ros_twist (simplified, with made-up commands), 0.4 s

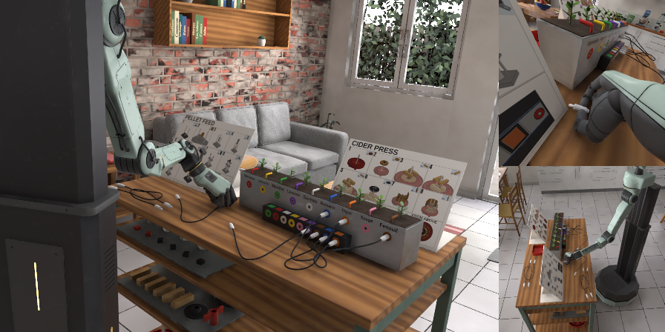R 648 -178 847, 34 -12 -93, -35 -94 0, 0, tips 23 42 128, 26 67 130, 8 53 80, -13 49 72. Base. Camera -909 -567 1468, 94 18 -28, 20 -98 5

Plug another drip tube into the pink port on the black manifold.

twist: {linear: {x: -0.037, y: -0.026, z: 0.095}, angular: {x: 0.00, y: 0.03, z: -0.02}}
gripper: {position: 0.000}
thumb: {thumb_x: -0.003, thumb_y: -0.013, thumb_z: 0.009}
index: {index_x: -0.002, index_y: 0.014, index_z: 0.010}
middle: {middle_x: 0.000, middle_y: 0.000, middle_z: -0.006}
ring: {ring_x: 0.000, ring_y: 0.003, ring_z: -0.008}
cmd_vel: {linear: {x: 0.000, y: 0.000}, angular: {z: 0.000}}
